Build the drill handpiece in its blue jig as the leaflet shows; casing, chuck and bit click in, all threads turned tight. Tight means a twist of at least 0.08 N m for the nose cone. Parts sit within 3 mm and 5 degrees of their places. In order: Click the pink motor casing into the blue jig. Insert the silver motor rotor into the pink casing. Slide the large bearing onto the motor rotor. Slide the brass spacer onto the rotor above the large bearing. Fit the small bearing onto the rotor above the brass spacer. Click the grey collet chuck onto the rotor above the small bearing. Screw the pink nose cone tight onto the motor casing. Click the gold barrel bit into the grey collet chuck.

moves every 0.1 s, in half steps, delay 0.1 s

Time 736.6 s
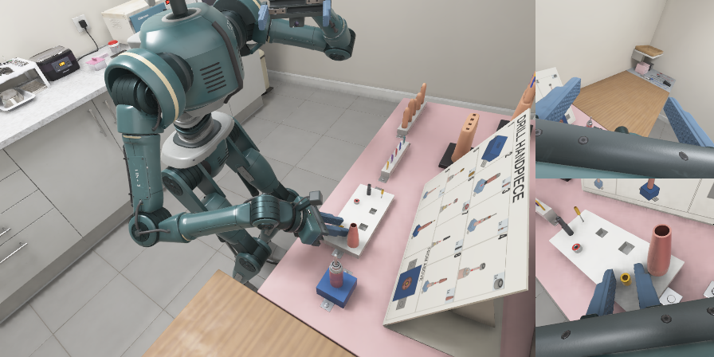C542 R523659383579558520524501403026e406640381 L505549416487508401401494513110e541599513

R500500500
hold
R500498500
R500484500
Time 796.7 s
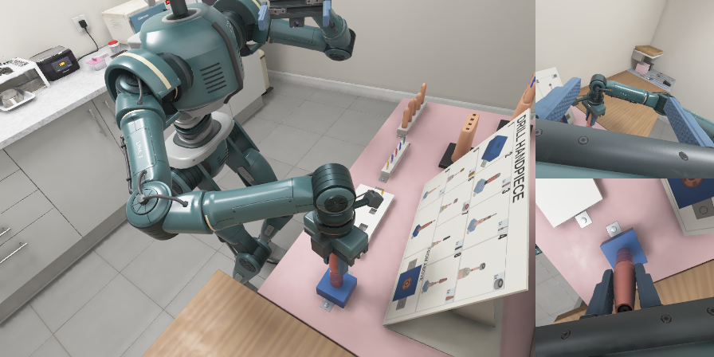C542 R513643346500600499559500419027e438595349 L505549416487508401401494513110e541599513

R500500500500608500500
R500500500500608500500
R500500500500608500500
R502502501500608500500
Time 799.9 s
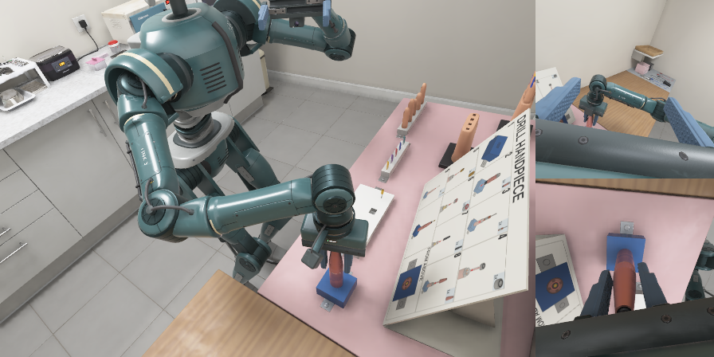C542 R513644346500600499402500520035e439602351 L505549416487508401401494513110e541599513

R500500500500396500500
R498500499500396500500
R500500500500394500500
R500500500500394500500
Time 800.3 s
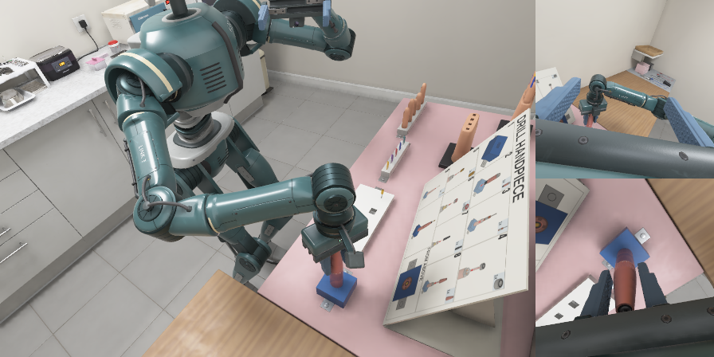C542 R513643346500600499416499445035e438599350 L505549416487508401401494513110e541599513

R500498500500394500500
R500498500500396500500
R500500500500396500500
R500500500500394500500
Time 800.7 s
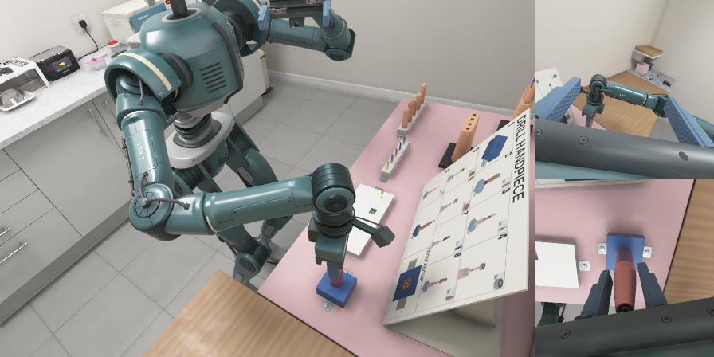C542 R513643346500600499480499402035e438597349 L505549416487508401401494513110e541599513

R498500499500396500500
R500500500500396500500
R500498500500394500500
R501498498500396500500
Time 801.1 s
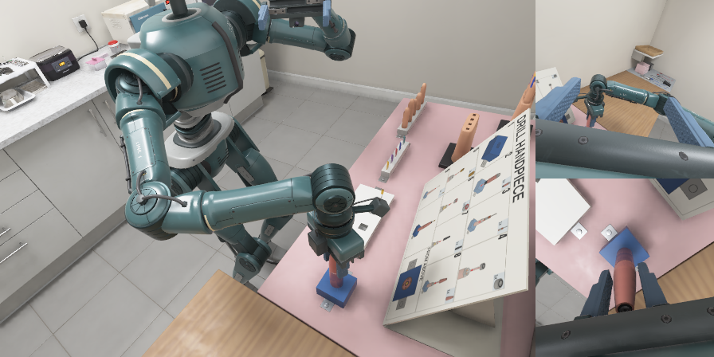C542 R513643346500600499555500417035e438594349 L505549416487508401401494513110e541599513

R501500498500396500500
R500500500500396500500
R500500500500396500500
R500500500500402500500
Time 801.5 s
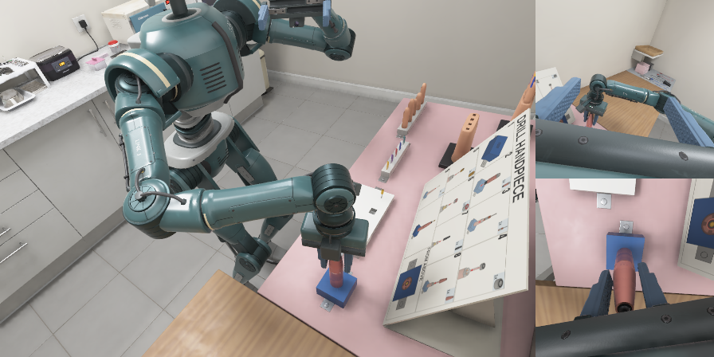C542 R513643346500600500598500480035e437593348 L505549416487508401401494513110e541599513

R500500500500438500500
R500500500500478500500
hold
R500500500500500500465
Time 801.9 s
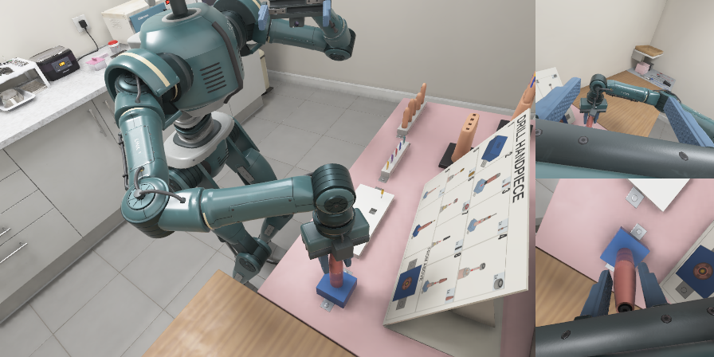C542 R513643346500600500596500527035e437592348 L505549416487508401401494513110e541599513

hold
hold
hold
R500500500500508500500
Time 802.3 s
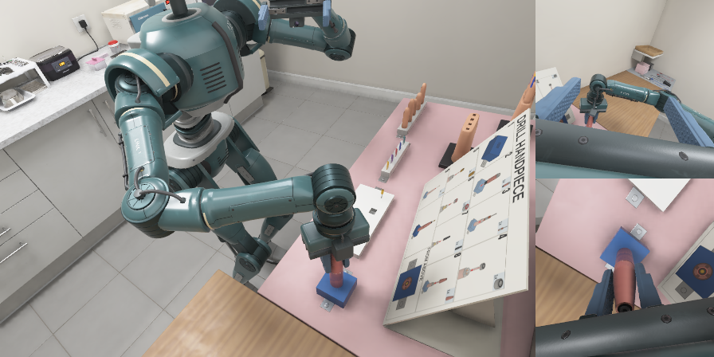C542 R513643346500600500596500527027e437592348 L505549416487508401401494513110e541599513

R500500500500544500500
R500500500500582500500
R500500500500600500500
R500500500500604500500
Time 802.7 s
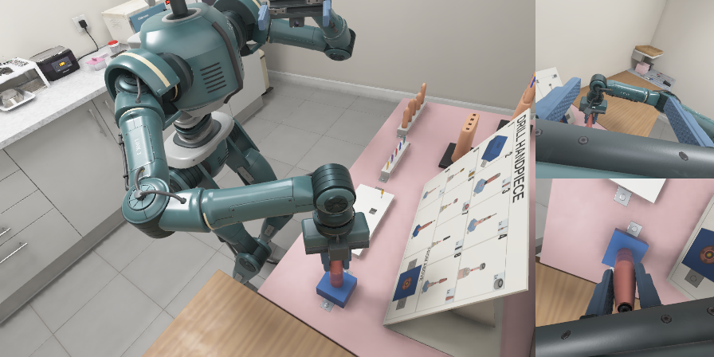C542 R513643346500600500600500496027e437592348 L505549416487508401401494513110e541599513

R500500500500606500500
R500500500500606500500
R500500500500606500500
R500500500500606500500
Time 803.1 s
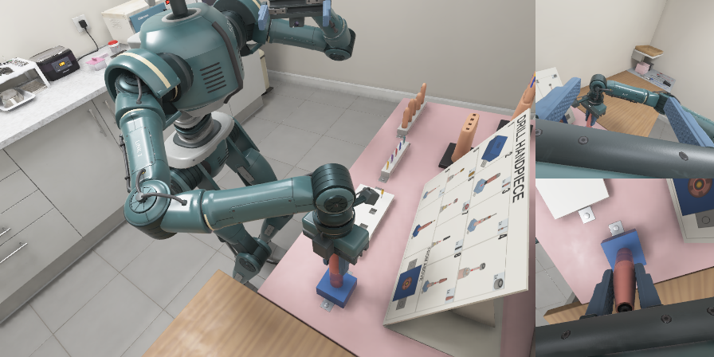C542 R513643346500600499568500427027e438594348 L505549416487508401401494513110e541599513

R500500500500604500500
R500500500500604500500e502514505
R502500501500604500500
R502500501500604500500
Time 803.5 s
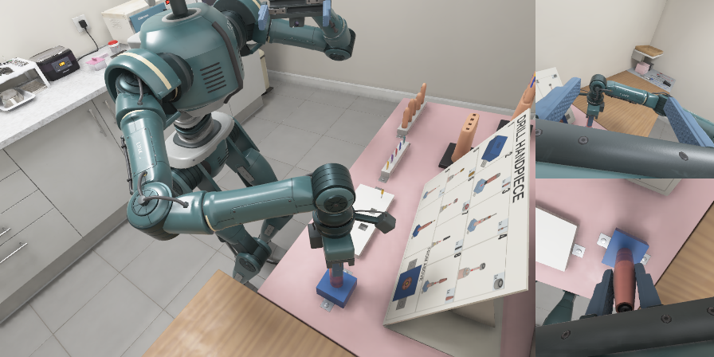C542 R513643346500600499496499400027e438596349 L505549416487508401401494513110e541599513

R500500500500604500500
R500500500500606500500
R500500500500606500500
R500500500500606500500
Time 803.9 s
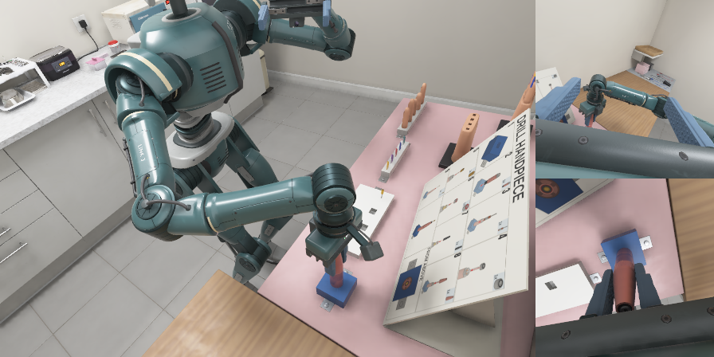C542 R513643346499600499427499432027e438598350 L505549416487508401401494513110e541599513

R501500498500606500500
R501500498500606500500
R501500498498604499500
R501500498498604499500e503518508
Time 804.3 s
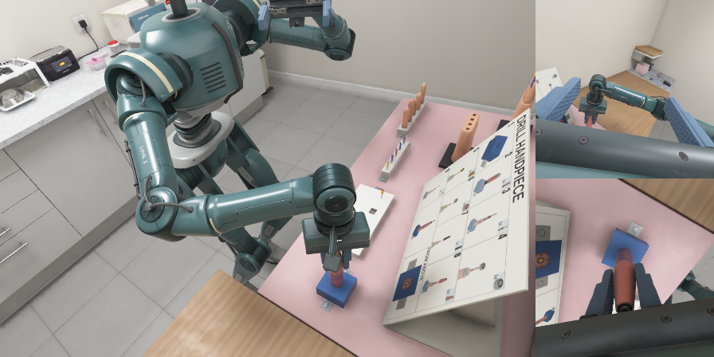C542 R513643346499600500400499504027e439601351 L505549416487508401401494513110e541599513

R501500498500606500500
R502502501500600500500
R500502500500566500500
hold
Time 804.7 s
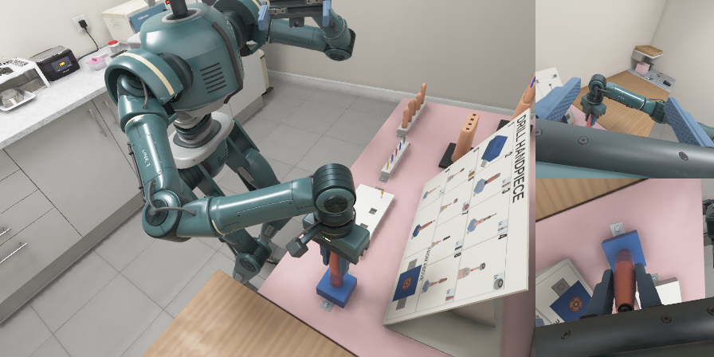C542 R513643346499600499429500570028e440604353 L505549416487508401401494513110e541599512

hold
R500502500500504500500
hold
hold
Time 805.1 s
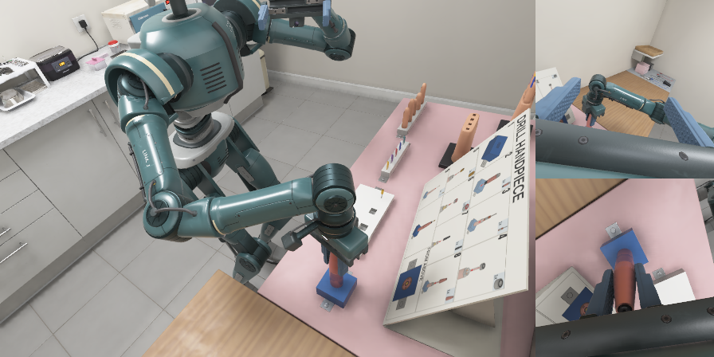C542 R513643346499600499437500577027e440604353 L505549416487508401401494513110e541599512

R500502500500502500515
hold
hold
hold
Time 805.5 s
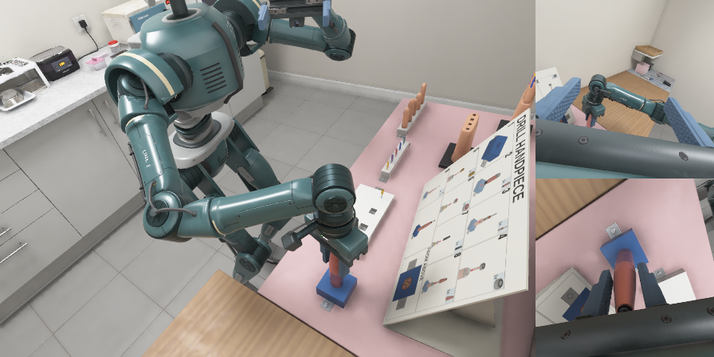C542 R513644346499600499437500578039e440604353 L505549416487508401401494513110e541599512

R502496501
R502480501
R500460500
R500434500e503460486
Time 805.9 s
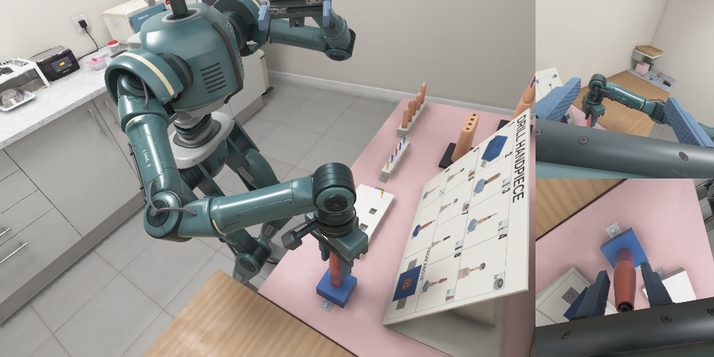C542 R514642346499600499437500578042e440604353 L505549416487508401401494513110e541599512

R502416505e505436481
R515418523501494498500e515430484
R529440547501488498500e526442495
R545478568500484500500e538456506
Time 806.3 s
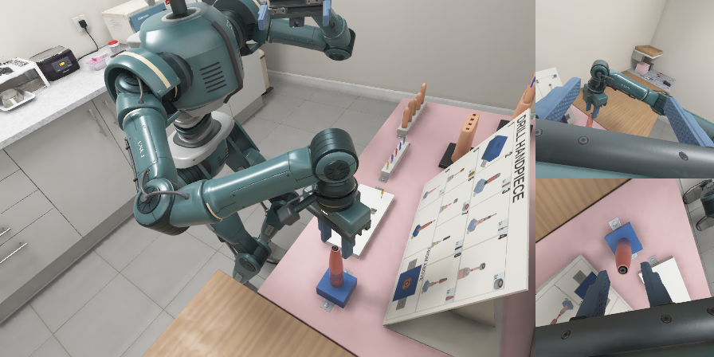C542 R515626348500600499436501577042e442592350 L505549416487508401401494513110e541599513

R552510582502482501497e549482519
R555530585502480501500e553506529
R555538585500478500500
R553542585500478500500
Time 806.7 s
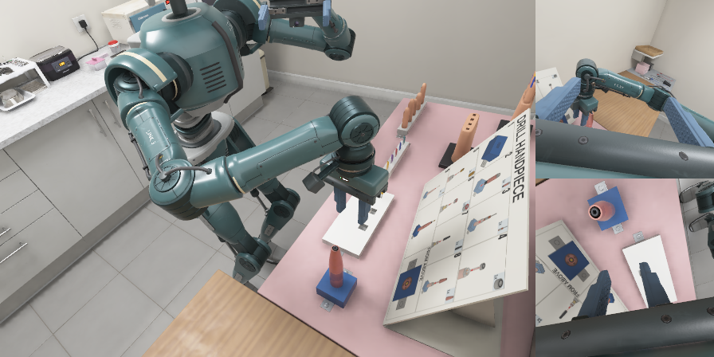C542 R525626364500600500426500568039e452588353 L505549416487508401401494513110e541599513

R553542585500478500495
R552544582500478500500
R552544584501480498497
R550544581501480498500
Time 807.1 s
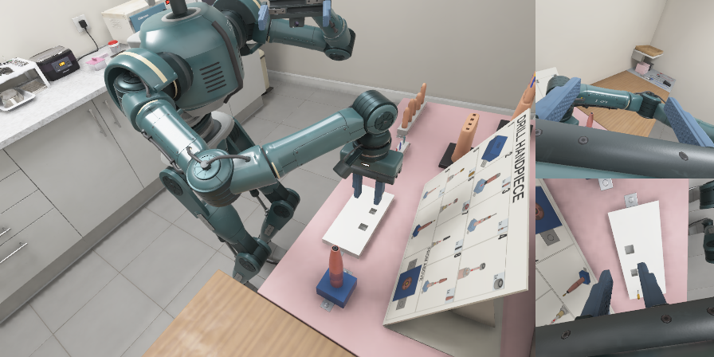C542 R537635382499600499416500554034e465591363 L505549416487508401401494513110e541599513

R550544581500480500500
R549544579500480500500
R543542568501482498500
R527538542501488498500
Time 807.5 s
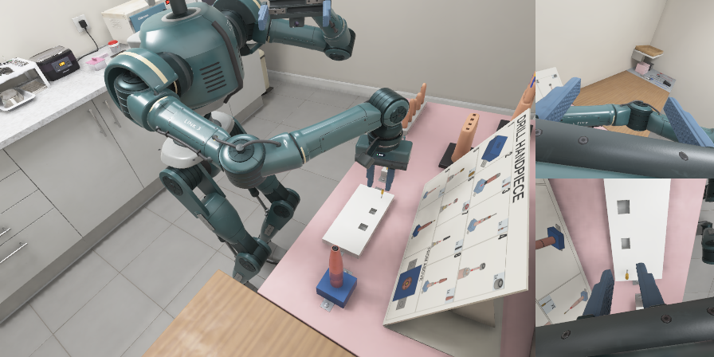C542 R548644400499600499409500541031e476594376 L505549416487508401401494513110e541599513

R512532519498496499497
R504520506498500499497
R501506503501500498497
hold
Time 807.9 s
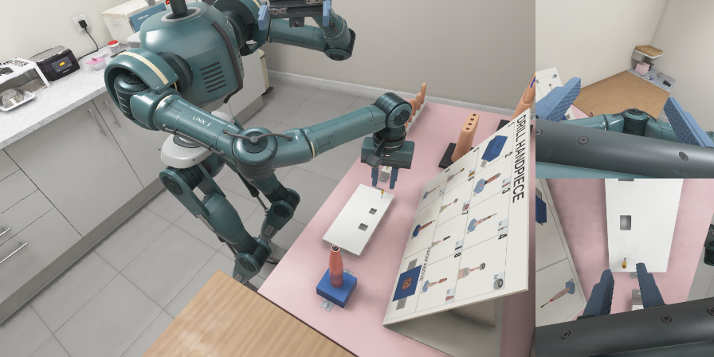C542 R551651406500600499407500536031e480596382 L505549416487508401401494513110e541599513

hold
R500500500500500500497
hold
hold
R498512499499500502494
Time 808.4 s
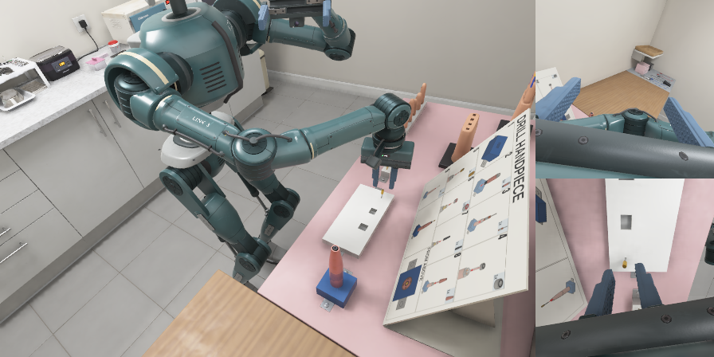C542 R551651406501600499407501536028e479596382 L505549416487508401401494513110e541599513

R498522499499500502491
R498526499500500500500
R499524497
R499520497
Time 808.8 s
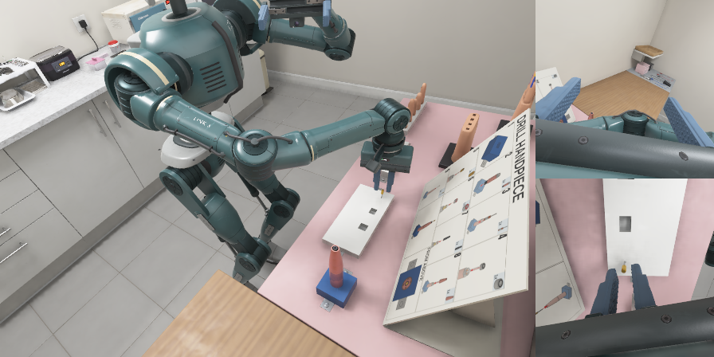C542 R551655406500600499407500536019e479598383 L505549416487508401401494513110e541599513

R500514500
R499508502
R500504500
hold
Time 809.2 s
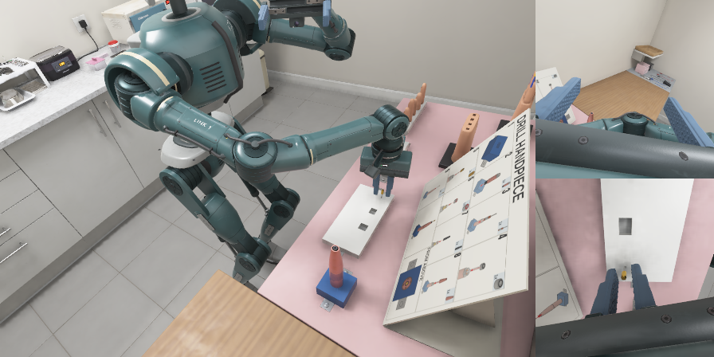C542 R551658406500600499407500536019e479599383 L505549416487508401401494513110e541599513

R500500500500500500481
hold
hold
hold
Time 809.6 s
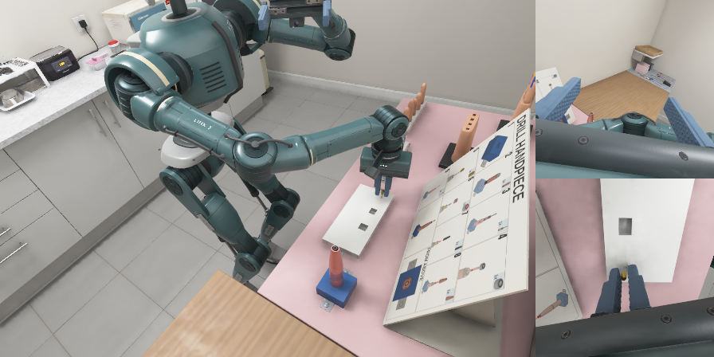C542 R551658406500600499407501536007e479599383 L505549416487508401401494513110e541599513

R500496500
R500484500
R501468498
R494452489500502500500
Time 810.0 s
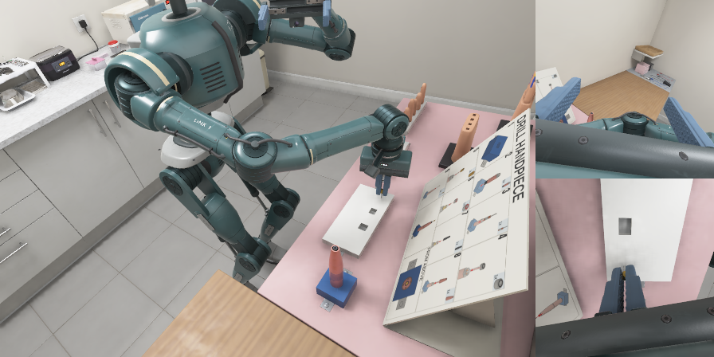C542 R551657406500600499407501536005e479599383 L505549416487508401401494513110e541599513

R484442475500504500500
R471444453500506500500
R459452433502510501500
R453454422502512501500
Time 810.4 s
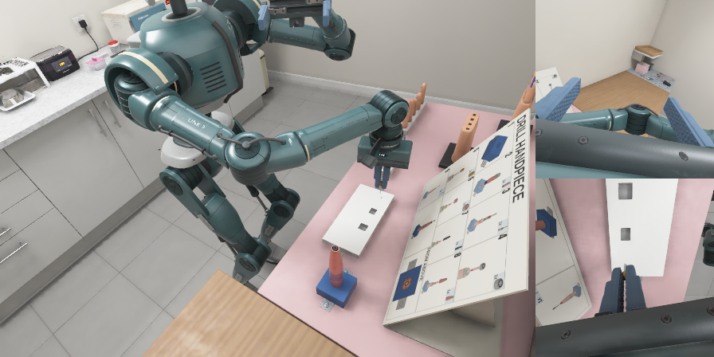C542 R548646400500600499408501539005e476595376 L505549416487508401401494513110e541599513

R451456421499510502500
R451454421499510502500
R450454423500512500500
R451456421500512500500
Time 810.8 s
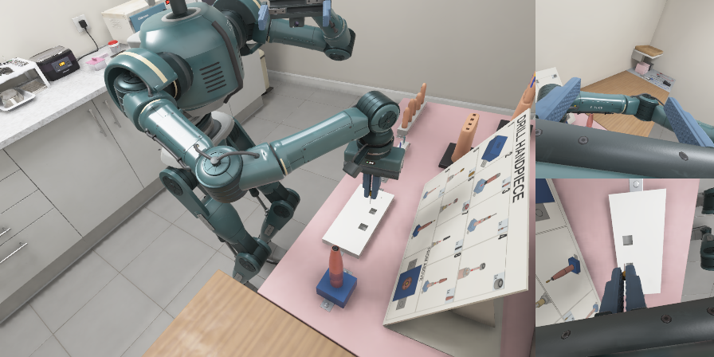C542 R537636383500600499411500546005e465591363 L505549416487508401401494513110e541599513

R451456421499510502500
R450456423499510502500
R450454423500512500500
R453456422500512500500e450464468
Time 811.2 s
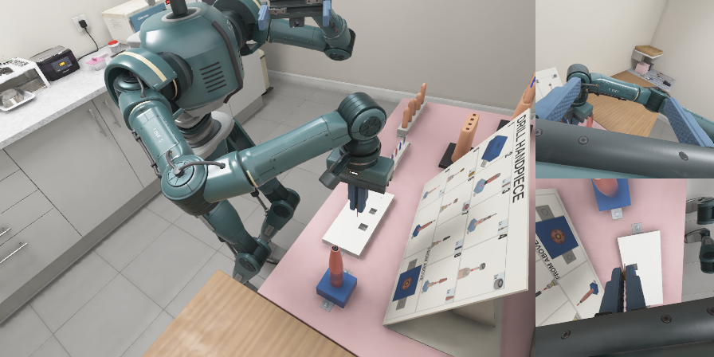C542 R526626366500600499416500554005e453587354 L505549416487508401401494513110e541599513

R453458422500510500500e449464472
R457466432500510500500
R464478443499510502500
R479502466499506502500
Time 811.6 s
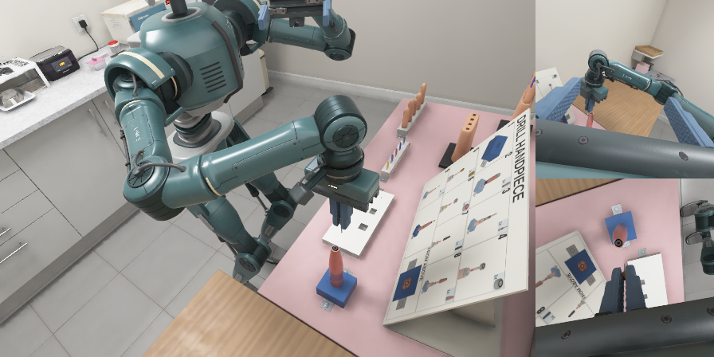C542 R516617350500600499420501561005e442581348 L505549416487508401401494513110e541599513

R494516487
R500516500
R500506500
R500500500500502500500
